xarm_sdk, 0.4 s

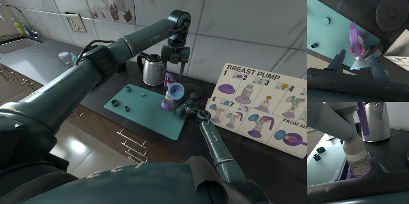R 590 96 54, 47 87 -13, 88 -48 -1, 47. L 590 97 221, 2 -1 -100, 14 -99 1, 62. Base. Head 19 46. Camera 106 26 528, 66 23 -72, 33 -95 0
right.set_servo_cartesian([590.4, 96.2, 54.1, -176.4, -82.4, 57.7])
right.set_gripper_position(363)
left.set_servo_cartesian([589.8, 97.1, 220.9, 179.4, -0.9, 8.1])
left.set_gripper_position(481)
base.move(0.0, 0.0, 0.0)
head.move(19.0, 45.9)

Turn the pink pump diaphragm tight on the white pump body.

right.set_servo_cartesian([590.2, 96.0, 54.4, -177.7, -82.6, 59.0])
right.set_gripper_position(292)
left.set_servo_cartesian([591.1, 99.3, 185.2, 179.4, -1.0, 8.0])
base.move(-0.1, 0.1, 0.0)
